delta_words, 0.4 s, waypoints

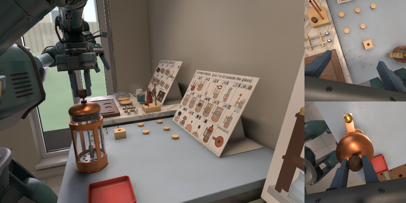R -229 110 610, 1 100 1, 100 -1 8, 29. L -238 58 935, 40 91 -9, -22 0 -97, 98. Base. Camera 367, -1 24 97, 100 6 0

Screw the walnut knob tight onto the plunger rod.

R left 2 down 4 away 1 tipaway 1 cw 56 close 19 L right 0 B500500500
